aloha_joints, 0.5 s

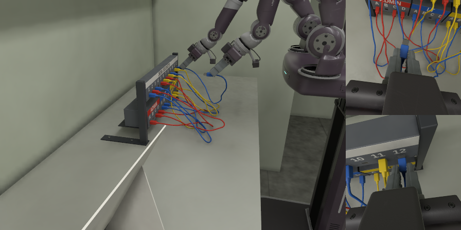R joints -4 31 31 88 8 -15 -5, 615 -163 203, 70 1 -72, 1 -100 0, 14. L joints -14 6 22 140 19 -33 -6, 418 140 268, 69 1 -73, 0 -100 -1, 14. Torso joints 784. Base. Camera 285 1197 563, 25 -88 -41, -96 -27 -1
[-0.244, 0.105, 0.387, 2.450, 0.329, -0.568, -0.101, 0.15, -0.061, 0.548, 0.548, 1.541, 0.141, -0.268, -0.095, 0.14, 0.784, 0.000, 0.000, 0.000]

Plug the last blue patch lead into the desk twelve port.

[-0.242, 0.110, 0.385, 2.443, 0.328, -0.563, -0.103, 0.00, -0.059, 0.603, 0.515, 1.475, 0.153, -0.223, -0.112, 0.00, 0.784, 0.000, 0.000, 0.000]
